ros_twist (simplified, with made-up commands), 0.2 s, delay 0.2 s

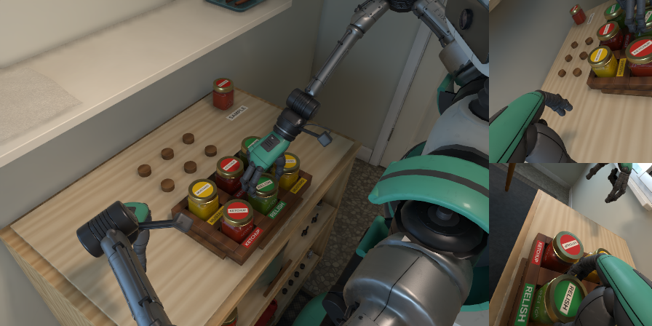R 397 3 123, -1 1 -100, 33 94 0, 67, tips 14 7 124, 23 90 125, 6 90 125, -10 43 56, -22 42 51. L 463 339 188, 0 0 -100, -71 71 0, 90, tips 15 6 124, 23 -99 125, 6 -99 126, -10 -40 66, -22 -39 60. Base. Camera 76 574 812, 41 -60 -69, -81 -59 4

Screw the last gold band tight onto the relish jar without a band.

right_twist: {linear: {x: 0.001, y: -0.002, z: -0.001}, angular: {x: -0.02, y: -0.01, z: -0.45}}
right_gripper: {position: 0.052}
right_thumb: {thumb_x: 0.001, thumb_y: -0.005, thumb_z: 0.005}
right_index: {index_x: -0.002, index_y: 0.007, index_z: 0.004}
right_middle: {middle_x: -0.002, middle_y: 0.009, middle_z: 0.004}
right_ring: {ring_x: 0.000, ring_y: 0.000, ring_z: 0.000}
right_little: {little_x: 0.000, little_y: 0.000, little_z: 0.000}
left_twist: {linear: {x: 0.000, y: 0.000, z: 0.000}, angular: {x: 0.00, y: 0.00, z: 0.00}}
left_gripper: {position: 0.091}
left_thumb: {thumb_x: 0.000, thumb_y: 0.000, thumb_z: 0.000}
left_index: {index_x: 0.000, index_y: 0.000, index_z: 0.000}
left_middle: {middle_x: 0.000, middle_y: 0.000, middle_z: 0.000}
left_ring: {ring_x: 0.000, ring_y: 0.000, ring_z: 0.000}
left_little: {little_x: 0.000, little_y: 0.000, little_z: 0.000}
cmd_vel: {linear: {x: 0.000, y: 0.000}, angular: {z: 0.00}}
